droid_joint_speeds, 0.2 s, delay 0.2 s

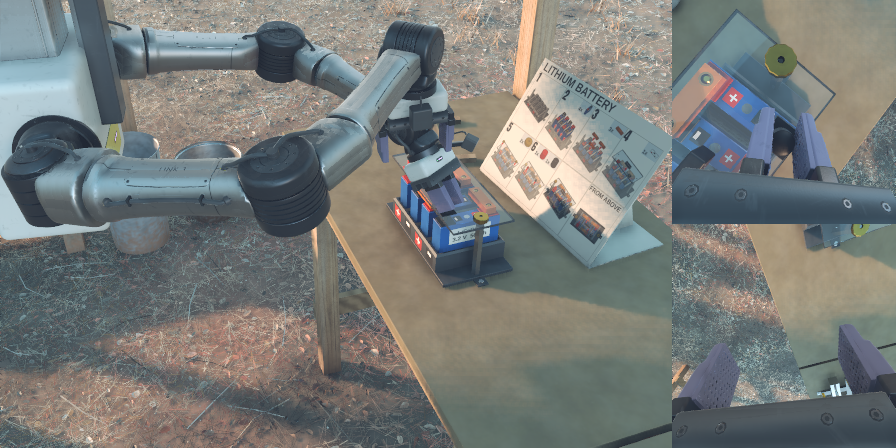R joints 100 31 -84 83 -83 97 -41, 597 -154 1218, 5 6 -100, 100 6 5, 94. L joints 84 11 -99 61 -91 42 1, 704 -24 1007, 38 -45 -81, -76 -65 0, 21. Torso joints 402. Base. Camera 338 -1213 1843, 10 81 -58, 99 -14 -3

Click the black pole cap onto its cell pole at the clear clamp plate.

[0.00, 0.00, 0.00, -0.01, 0.00, 0.00, -0.01, 0.00, 0.01, 0.00, 0.01, 0.00, 0.01, 0.01, -0.01, 1.00, 0.001, 0.000, 0.000, 0.00]
